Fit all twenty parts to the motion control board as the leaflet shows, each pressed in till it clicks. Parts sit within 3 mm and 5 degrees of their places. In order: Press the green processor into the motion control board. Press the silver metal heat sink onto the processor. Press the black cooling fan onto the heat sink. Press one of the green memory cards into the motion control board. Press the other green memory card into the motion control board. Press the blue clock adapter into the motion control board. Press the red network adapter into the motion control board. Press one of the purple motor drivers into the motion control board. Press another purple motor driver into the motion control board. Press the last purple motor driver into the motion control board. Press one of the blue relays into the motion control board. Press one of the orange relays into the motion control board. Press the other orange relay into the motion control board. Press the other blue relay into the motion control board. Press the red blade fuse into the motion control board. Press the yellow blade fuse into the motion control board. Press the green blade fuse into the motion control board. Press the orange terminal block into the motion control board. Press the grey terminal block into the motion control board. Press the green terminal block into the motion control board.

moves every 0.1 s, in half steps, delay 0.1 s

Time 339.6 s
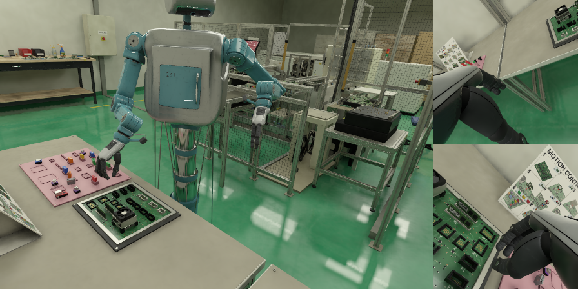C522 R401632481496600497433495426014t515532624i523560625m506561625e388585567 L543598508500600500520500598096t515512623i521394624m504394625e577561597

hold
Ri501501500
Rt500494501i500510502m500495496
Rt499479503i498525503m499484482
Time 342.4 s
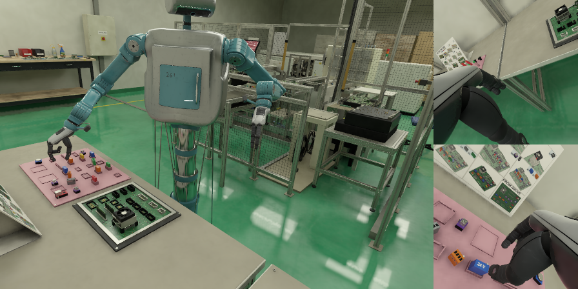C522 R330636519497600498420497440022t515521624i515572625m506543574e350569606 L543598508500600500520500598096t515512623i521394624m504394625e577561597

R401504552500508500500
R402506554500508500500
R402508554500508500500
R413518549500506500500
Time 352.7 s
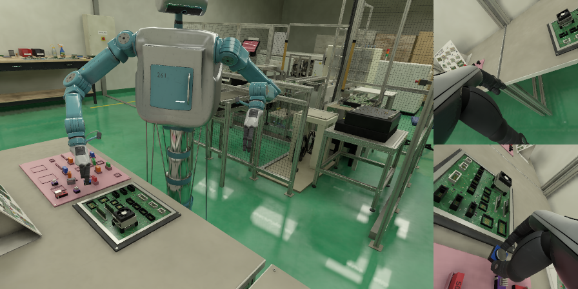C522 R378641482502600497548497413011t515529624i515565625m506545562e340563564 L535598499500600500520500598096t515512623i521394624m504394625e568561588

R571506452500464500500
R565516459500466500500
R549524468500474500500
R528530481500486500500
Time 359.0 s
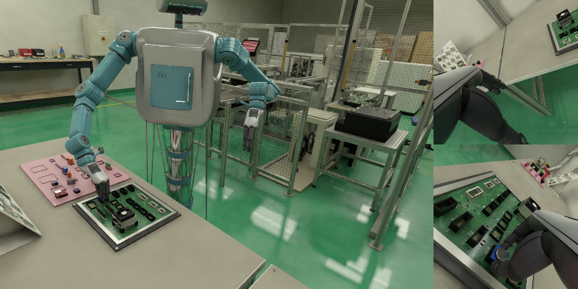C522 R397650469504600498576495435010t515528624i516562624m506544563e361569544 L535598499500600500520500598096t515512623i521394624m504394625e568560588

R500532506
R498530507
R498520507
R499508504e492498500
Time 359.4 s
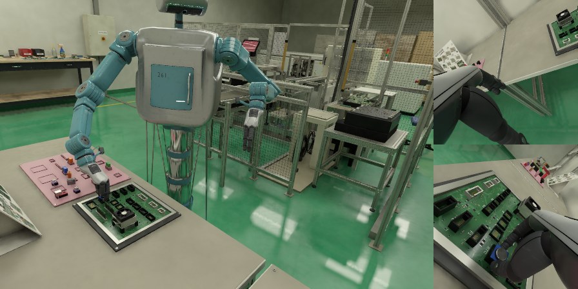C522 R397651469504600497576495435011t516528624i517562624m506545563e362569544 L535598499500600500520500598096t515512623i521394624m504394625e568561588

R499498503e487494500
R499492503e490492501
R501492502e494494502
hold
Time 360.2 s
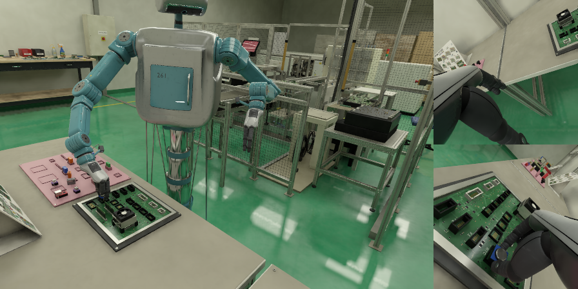C522 R397649469504600498576496435011t515529624i517563625m506545563e359568544 L535598499500600500520500598096t515512623i521394624m504394625e568561588

R498486501500508500500t503523493i502479493
R500486500500514500500t503520494i501482494
R500490500500524500500t503518495i501484494
R500494500500532500500t503516496i503485495
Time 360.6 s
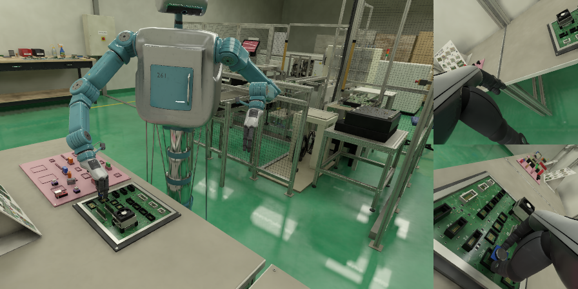C522 R397646469503600498573496431011t515529624i515564625m506545562e356566545 L535598499500600500520500598096t515512623i521394624m504394625e568561588

R501496502500534500500t502515496
R503498501499536498500t501515496i502487496
R503500501499538498500t501514496
R501500502500538500500i501488496
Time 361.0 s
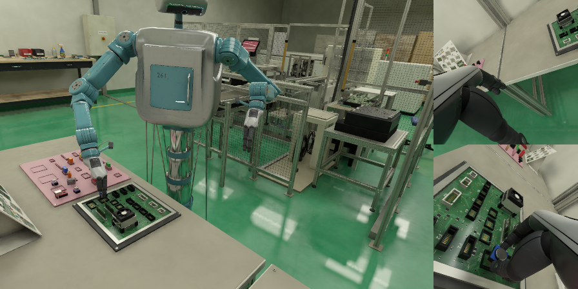C522 R397645469503600497551496414012t516528624i516564625m506545562e354567549 L535598499500600500520500598096t515512623i521394624m504394625e568561588

R500500500500536500500t501513497
R502500499500536500500
R500500500500538500500
R500500500500538500500
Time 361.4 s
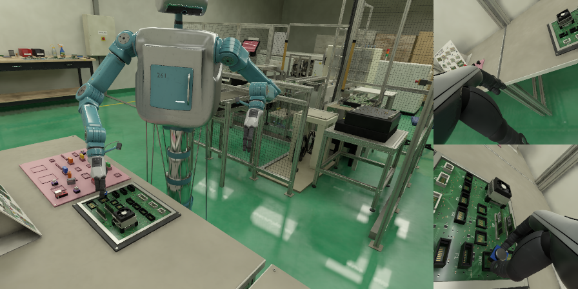C522 R397645470502600497526496403012t516528625i515564625m506545562e357573554 L535598499500600500520500598096t515512623i521394624m504394625e568561588

R500500500499536503500
R500502500499536503500e529522512
R500502500500536500500
R500500500500536500500
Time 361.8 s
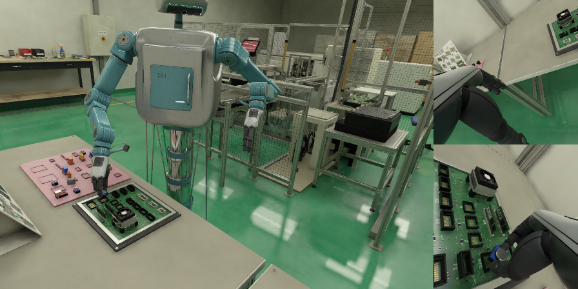C522 R397645469501600496499496400012t516528625i515564625m506545562e363579558 L535598499500600500520500598096t515512623i521394624m504394625e568561588

R500500500500538500500
R500500500501538502500
R501500502501536502500
R501500502498536501500
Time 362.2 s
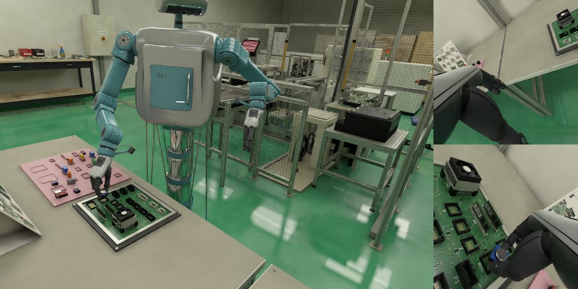C522 R397645470500600496471496404012t516528625i515564625m506545562e371583560 L535598499500600500520500598096t515512623i521394624m504394625e568561588

R502502499498536501500t500513497
R502502499501536502500
R502504499501532502500
R500506500500528500500i502489497
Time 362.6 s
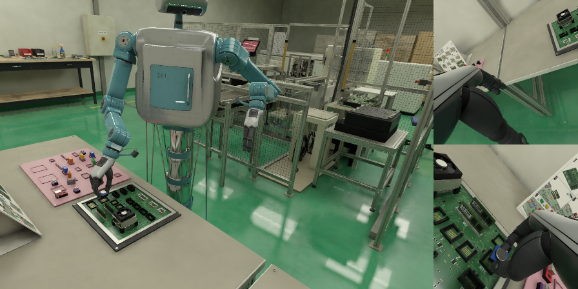C522 R397646470499600496447496415012t515528625i515564625m506545562e379585559 L535598499500600500520500598096t515512623i521394624m504394625e568561588

R500510500500522500500
R500512500500514500500
R500508500501506502500
hold
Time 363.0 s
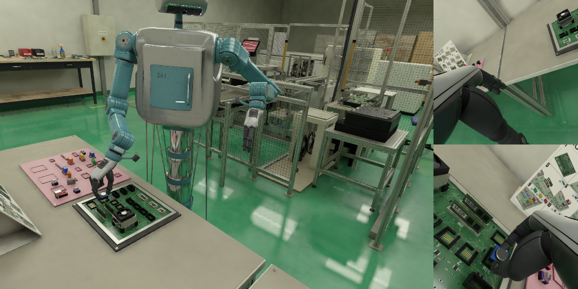C522 R397648470498600496436496424012t515528625i516564625m506545562e385585557 L535598499500600500520500598096t515512623i521394624m504394625e568561588

hold
hold
R498502501497508490500
R497504503495514485500
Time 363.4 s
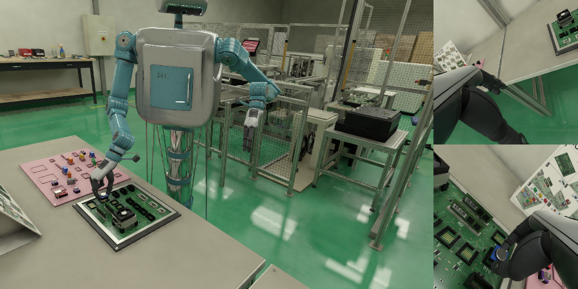C522 R397648470498600496435496424012t515528625i516564625m506545562e385585557 L535598499500600500520500598096t515512623i521394624m504394625e568561588

R497506503496510489500
R499508503
R498510501
R500508500
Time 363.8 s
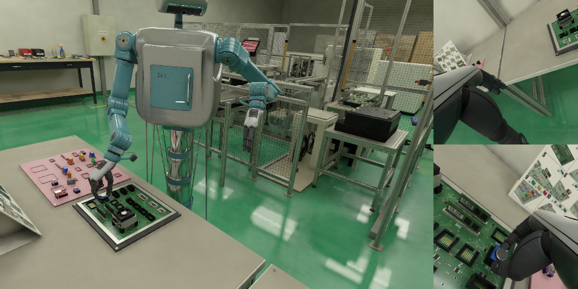C522 R397649470505600494430499428012t515528625i516564625m506545562e385586558 L535598499500600500520500598096t515512623i521394624m504394625e568561588

R500504500
R500502500
Rt502512497
hold
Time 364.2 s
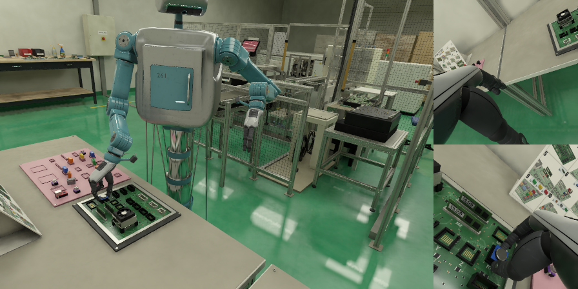C522 R397650470505600494431499428012t515528625i516564625m506545562e386586558 L535598499500600500520500598096t515512623i521394624m504394625e568561588

Rt503516495i502484495m500500501
R500504500t504527490i504474489m500499502
R501508502t505535485i506466484
R501514502
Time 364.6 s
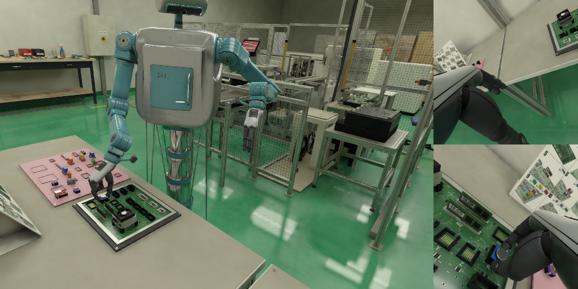C522 R397650470505600494431499428011t515529624i515564625m506545563e386586558 L535598499500600500520500598096t515512623i521394624m504394625e568561588

R499520504i507466484m500501499
R499528504t504535485
R500534506t504535484i507467484
R500536506
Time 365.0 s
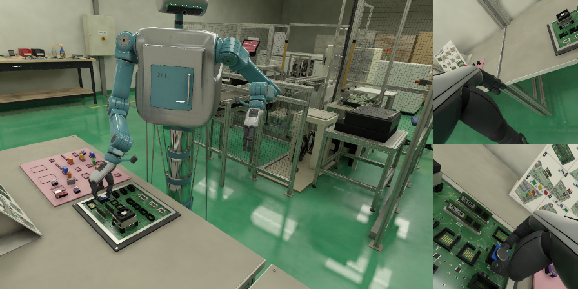C522 R397651470505600492431498428010t515529624i515563625m506545563e386586558 L535598499500600500520500598096t515512623i521394624m504394625e568561588

R500534506
R500522506e497498497
R499510504
R501500502
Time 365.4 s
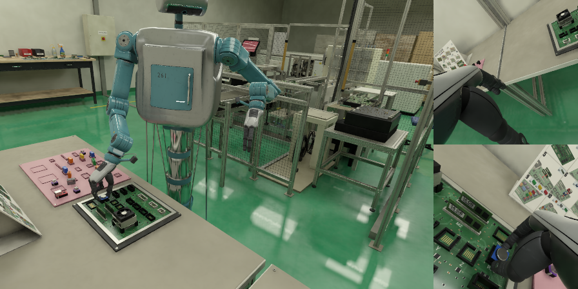C522 R397651470505600493431498428010t515529624i515563625m506545563e386586558 L535598499500600500520500598096t515512623i521394624m504394625e568561588

R501494502
R501492502
hold
hold
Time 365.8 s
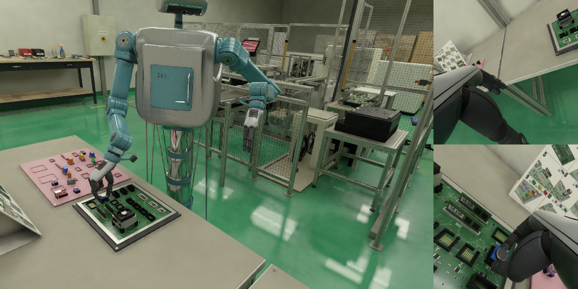C522 R397649470505600494431499428010t515529624i515563625m506545563e385586558 L535598499500600500520500598096t515512623i521394624m504394625e568561588

hold
R500504500
R500506500t503528490i505475490
Rt501510498i502491498
R500502500t500499500i500501500
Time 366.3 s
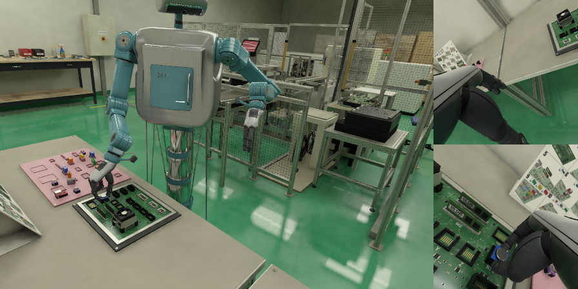C522 R397650470505600494431499428011t515529624i515563625m506545563e385586558 L535598499500600500520500598096t515512623i521394624m504394625e568561588

Rt500499500
Rt500499500i500501500
Rt500498500i500502500
Rt500495500i500504500m500500502
Ri500506500
